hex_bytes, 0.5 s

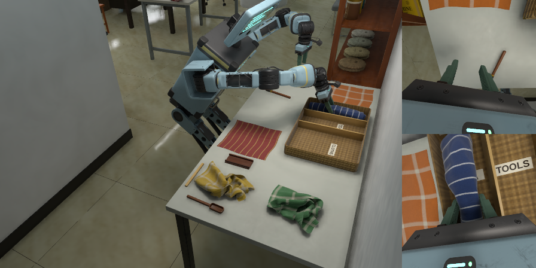R 630 983 1476, 43 87 -23, -47 0 -88, 46. L 536 863 1795, 0 100 0, -67 0 -74, 50. Base. Camera 1825, -4 60 80, 100 7 0

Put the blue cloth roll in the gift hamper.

7EE7EB834800800800AB68008008008008008008C8800800800
